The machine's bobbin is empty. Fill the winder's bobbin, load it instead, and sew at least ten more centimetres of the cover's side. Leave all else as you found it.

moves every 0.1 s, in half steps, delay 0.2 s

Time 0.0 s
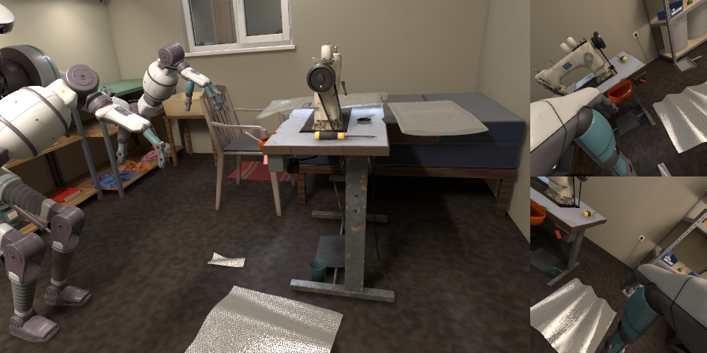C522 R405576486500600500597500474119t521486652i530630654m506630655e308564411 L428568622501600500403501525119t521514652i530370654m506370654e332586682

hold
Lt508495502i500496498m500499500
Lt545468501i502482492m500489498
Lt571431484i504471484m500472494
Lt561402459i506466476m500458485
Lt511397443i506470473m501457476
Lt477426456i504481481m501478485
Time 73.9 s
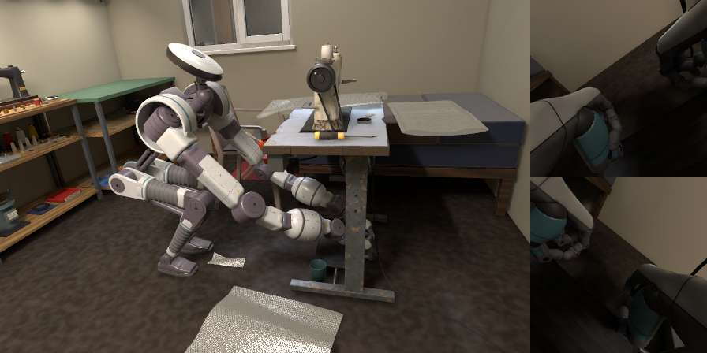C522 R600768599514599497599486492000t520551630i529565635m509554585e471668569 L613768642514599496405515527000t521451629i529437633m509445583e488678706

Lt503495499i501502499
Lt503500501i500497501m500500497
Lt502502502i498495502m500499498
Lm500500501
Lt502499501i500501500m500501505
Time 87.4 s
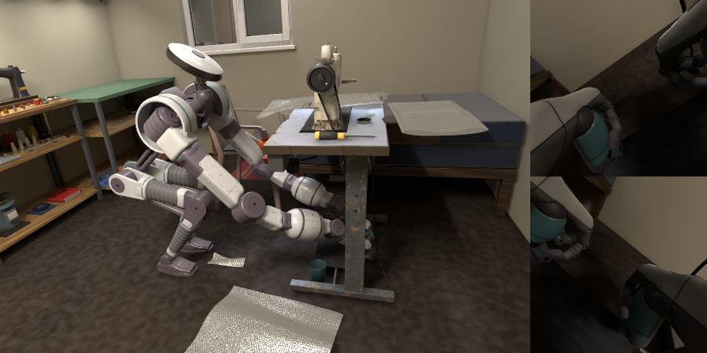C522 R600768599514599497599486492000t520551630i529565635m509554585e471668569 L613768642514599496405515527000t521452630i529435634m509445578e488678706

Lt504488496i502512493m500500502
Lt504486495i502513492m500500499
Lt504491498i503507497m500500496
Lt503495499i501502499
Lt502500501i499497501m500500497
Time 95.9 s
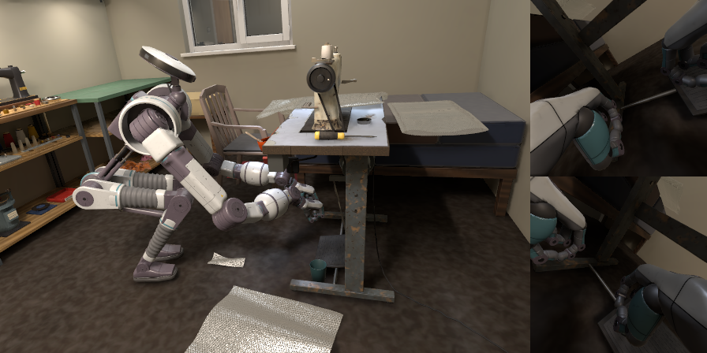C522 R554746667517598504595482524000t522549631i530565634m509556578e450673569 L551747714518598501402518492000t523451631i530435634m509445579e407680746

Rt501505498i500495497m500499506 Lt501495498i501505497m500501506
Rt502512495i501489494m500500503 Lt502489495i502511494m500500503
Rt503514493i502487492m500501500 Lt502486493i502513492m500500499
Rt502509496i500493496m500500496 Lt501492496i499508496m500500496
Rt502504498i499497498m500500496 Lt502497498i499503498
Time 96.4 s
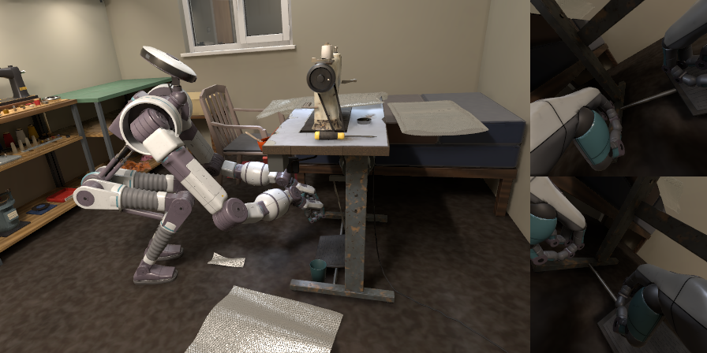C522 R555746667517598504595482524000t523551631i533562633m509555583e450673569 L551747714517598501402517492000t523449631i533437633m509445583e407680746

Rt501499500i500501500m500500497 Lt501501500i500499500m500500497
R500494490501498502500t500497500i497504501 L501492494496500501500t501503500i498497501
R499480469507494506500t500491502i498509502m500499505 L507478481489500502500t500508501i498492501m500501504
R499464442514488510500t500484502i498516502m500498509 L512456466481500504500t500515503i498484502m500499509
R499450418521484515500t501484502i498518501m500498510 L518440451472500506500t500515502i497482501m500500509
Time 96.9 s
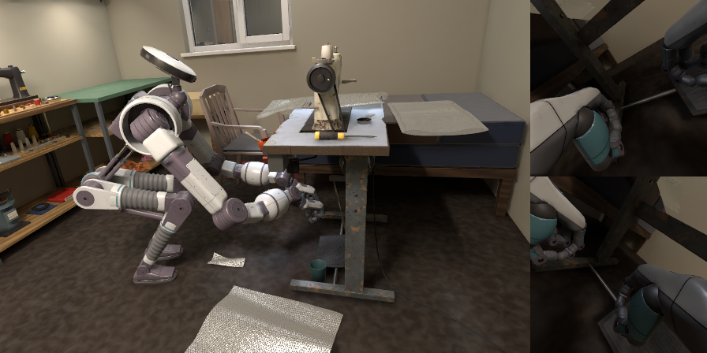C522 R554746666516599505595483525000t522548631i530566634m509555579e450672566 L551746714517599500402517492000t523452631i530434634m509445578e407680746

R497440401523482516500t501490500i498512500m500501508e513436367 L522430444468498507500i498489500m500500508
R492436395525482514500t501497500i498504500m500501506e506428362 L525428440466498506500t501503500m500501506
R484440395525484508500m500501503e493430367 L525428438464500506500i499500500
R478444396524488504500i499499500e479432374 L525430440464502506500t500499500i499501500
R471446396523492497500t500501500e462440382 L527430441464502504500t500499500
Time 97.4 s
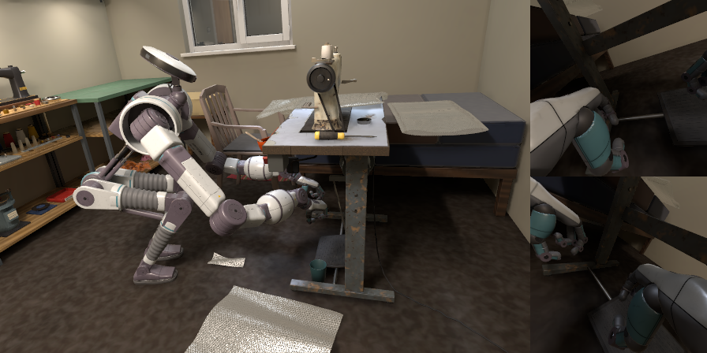C522 R553732645505597524593487535017t524532633i527585636m509554592e450658535 L556730700513596475401510487016t523468633i527416635m509446592e414678746

R465446397522496493500 L528432443464500504500
R456450399520500486500 L530432445464500504500
R449452404517506481500i499499500 L527434449464502504500i500501500
R444454408513510479500e383500423 L527436455464502504500t501499500
R442454414511514478500e380504434 L526440459466502504500
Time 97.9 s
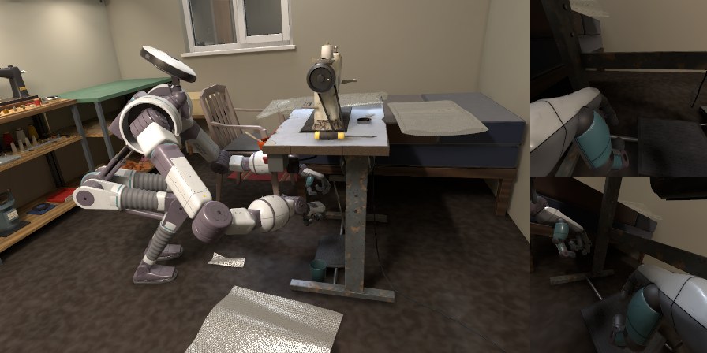C522 R544718620511591540590474536016t524533633i526584636m509554593e434649509 L562712684509584447401502487014t524467633i526417635m509446592e422676742

R445456419507516479500e383502445 L526444461468502503500
R450458426505518481500e388506459 L522448468471502501500
R453458431502518482500 L519452472471502501500
R453454431499518485500 L520448476469502501500
R453448423497520487500 L522444476467502502500
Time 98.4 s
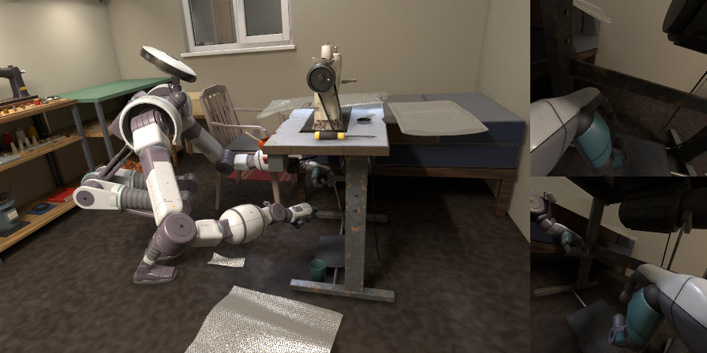C522 R532706600532585543587456522015t524533633i526583636m509554593e405650496 L568696673505566425401496489013t524466633i526418635m509446592e428675737

R454440417494520490500 L520442478465504502500
R454438415493520494500 L519440480465504502500
R459434414493518496500 L520440486465504502500
R461434415494516501500 L519440488465504502500
R463432413493514502500e455408446 L516442494465504502500
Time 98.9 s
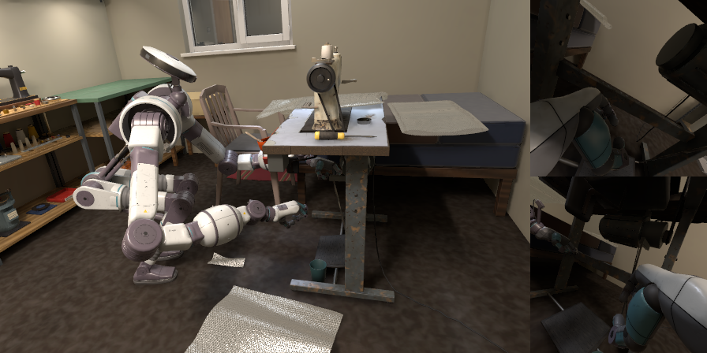C522 R521692580545583533586449510015t524533633i526583636m509554593e381645489 L573681667502542409401492494013t524466633i526418635m509446592e434674731

R465432415491512504500 L513444497467504502500
R468434418491510504500e461404456 L512442503467504502500
R472436421492510506500e452426470 L512444503467504500500
R472436419492510506500e438448483 L511444507467504500500
R471434417492508506500e432460492 L508442510467506502500e515490495
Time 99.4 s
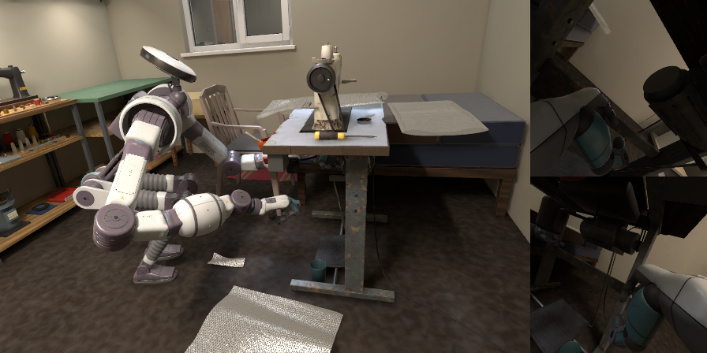C522 R511673557546586523588452503015t524533633i526583636m509554593e370623477 L576663666497511401401489502013t524466633i526418635m509446592e439673724

R469430414492506506500e426472501 L507438514465506502500e517486508
R468430412492506508500e426482507 L507438520465506502500e516486502
R468430410490506508500e433472505 L506438520465504502500
R468432410490504506500 L505436522465506502500
R468432410491504504500 L503434523465506502500
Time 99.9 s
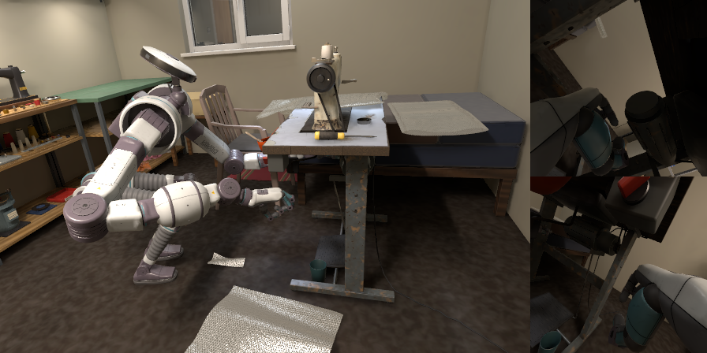C522 R504658538542589516590457501015t524533633i526583636m509554593e353615477 L578648669492484402401489509013t524466633i526418635m509446592e443670722

R466434410493504504500 L504432528465506502500
R465434407493502504500 L502430527465506502500
R465436407491500502500 L501428529463506501500
R462436409492500498500 L501426529463506501500
R460440410493500496500 L502424533465506502500
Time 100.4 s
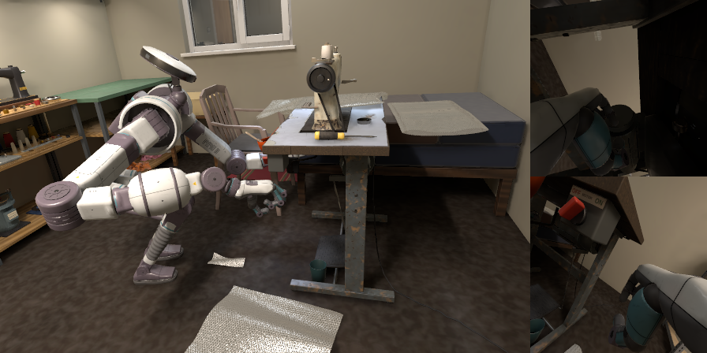C522 R494640513539592508592461503015t524533633i526583636m509554593e338602478 L578627677488452413402492518013t524466633i526418635m509446592e446669716

R460444416493500496500 L503424532467506500500
R467454430493500496500 L503434523473506502500
R477470451495500497500 L505452515479504501500
R490486475 L502476507
hold
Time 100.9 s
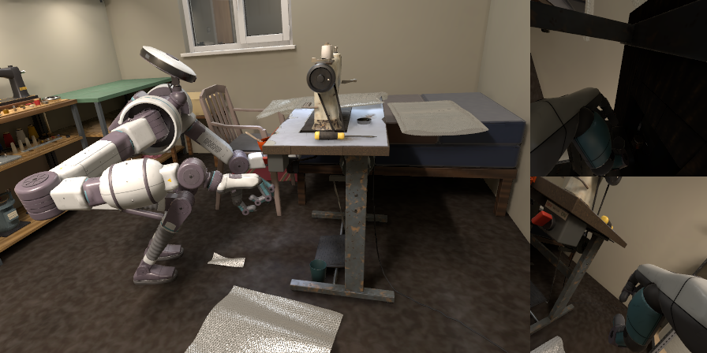C522 R486627494542591503590458506015t524533633i526583636m509554593e326598483 L579609685484432428403496525013t524466633i526418635m509446592e450667711

hold
hold
L500496492
L503490480
L504484466e504498491
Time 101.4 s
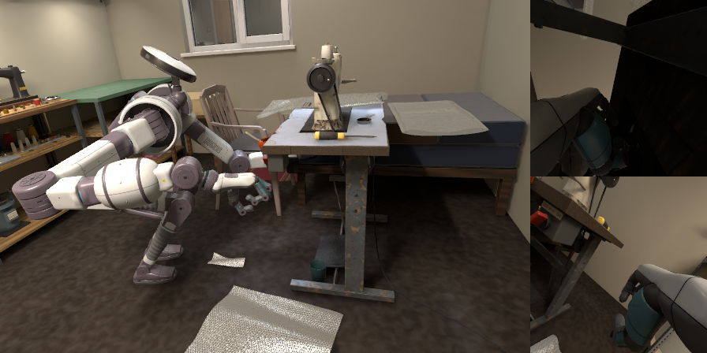C522 R485627493542591503590458506015t524533633i526583636m509554593e325598483 L579609685484431430403497525013t524466633i526418635m509446592e450667710

L505480460e507498487
L506478456e506498483
L506478456e505498479
L505482462e506496483
L503486472
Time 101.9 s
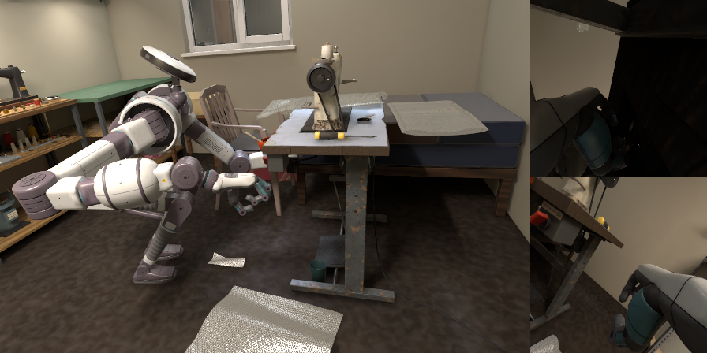C522 R485627493542591503590458506015t524533633i526583636m509554593e326598483 L580604676484431430403497525013t524466633i526418635m509446592e451666707

L501492486
hold
hold
hold
L500500500500502500500
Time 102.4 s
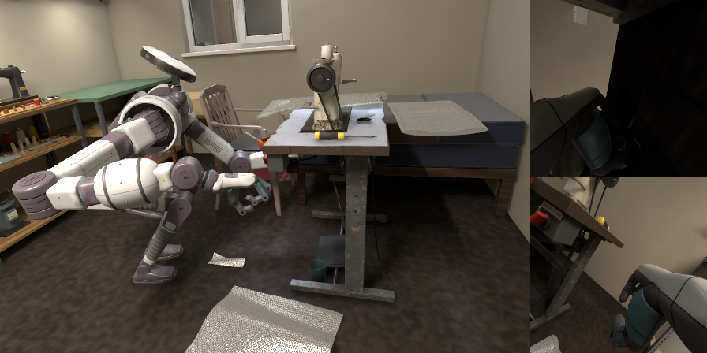C522 R485627493542591503590458506015t524533633i526583636m509554593e326598483 L581602671484431430403497525013t524466633i526418635m509446592e452666705

L500498500
L500496500
L500496500
L500494500
L500492500
L500500500
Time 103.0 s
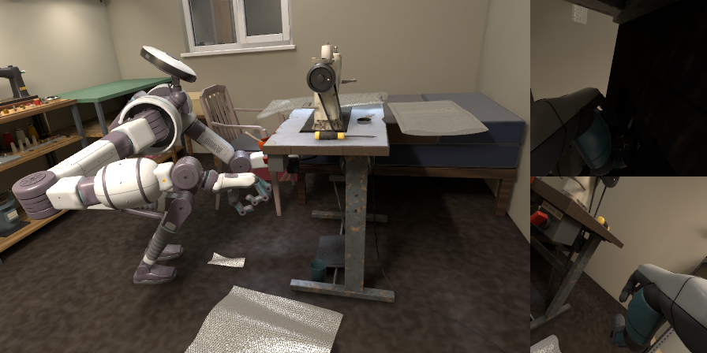C522 R485627493542591503590458506015t524533633i526583636m509554593e325598483 L581601671484431430403497525013t524466633i526418635m509446592e452665705

hold
hold
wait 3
L498498501501500496500
L495496505502502492500
L494492509503502488500
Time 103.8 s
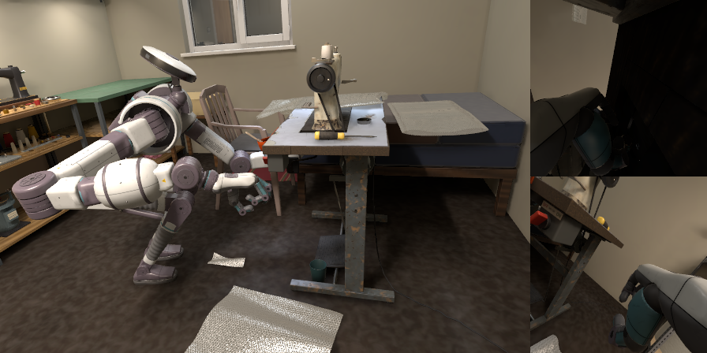C522 R485627493542591503590458506015t524533633i526583636m509554593e325598483 L580601672483431430403498526013t525465633i526418635m509446592e452665705

L493490511505502487500
L491490512506504485500
L491488512506504485500
L493490511505504487500
L496492509504502491500
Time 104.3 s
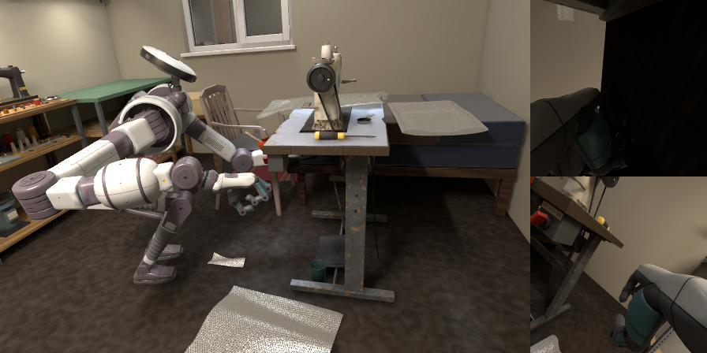C522 R485627493542591503590458506015t524533633i526583636m509554593e325598483 L578599674474436428404508528013t525466633i526418635m509446592e456662707

hold
L500500502500500498500
hold
hold
L498494493
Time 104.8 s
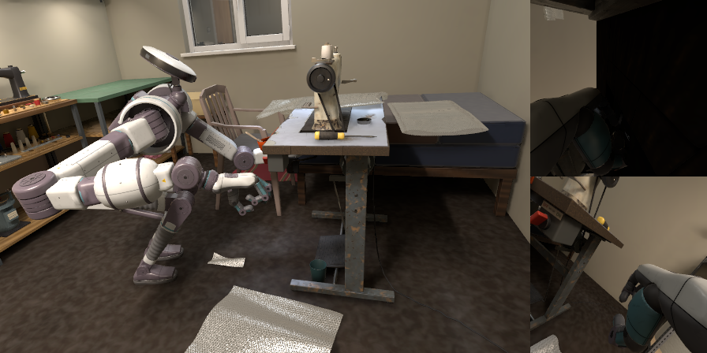C522 R485627493542591503590458506015t524533633i526583636m509554593e325598483 L577598675470439427405511529013t525466633i526418635m509446592e457660708

L496488489
L498490489
L503496495
hold
hold
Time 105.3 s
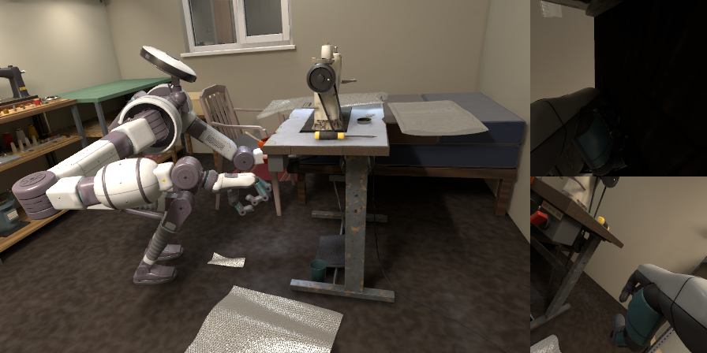C522 R485627493542591503590458506015t524533633i526583636m509554593e325598483 L577597673470439427405511529013t525466633i526418635m509446592e457660707

hold
L500502500t500499500i500502500
Lt499496500i500505500
hold
Lt500497500i501505500
Lt500502500i500505500
Li500505500
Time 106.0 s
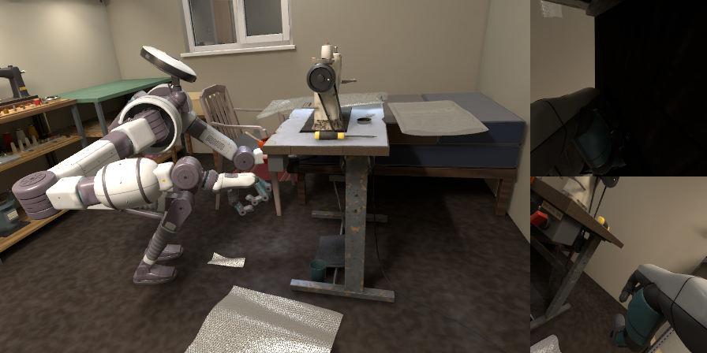C522 R485627493542591503590458506015t524533633i526583636m509554593e326598483 L577597673470439427405511529008t524463634i526423635m509446592e458660707

Lt500500499i500501499
Lt501494498i501505497m500500497
Lt501490496i502508495m500501496
Lt501490496i502510495m500500496
Lt501488496i502512495m500500496
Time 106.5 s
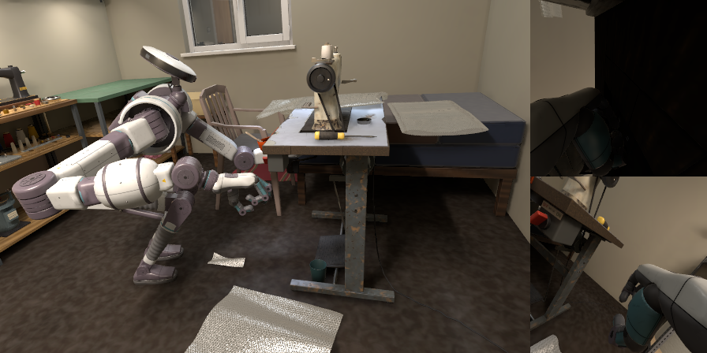C522 R485627493542591503590458506015t524533633i526583636m509554593e325598483 L577597673470439427405511529007t524463633i527425635m509446591e458660707

Lm500500496
Lm500500496
Lm500500496
hold
Lm500500496
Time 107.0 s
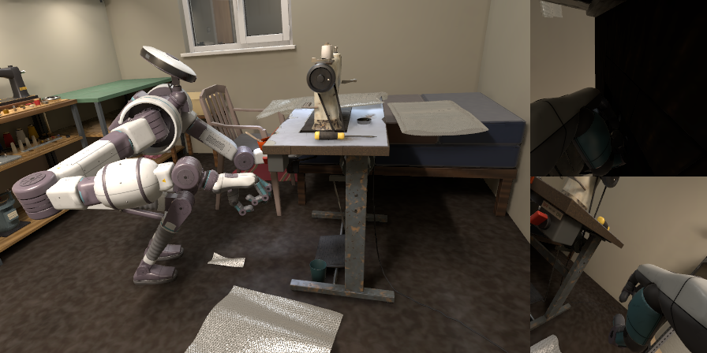C522 R485627493542591503590458506015t524533633i526583636m509554593e325598483 L577597673470439427405511529007t524463634i527425636m509446584e458660707

hold
hold
Lm500498499
hold
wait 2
L500498498500506500500
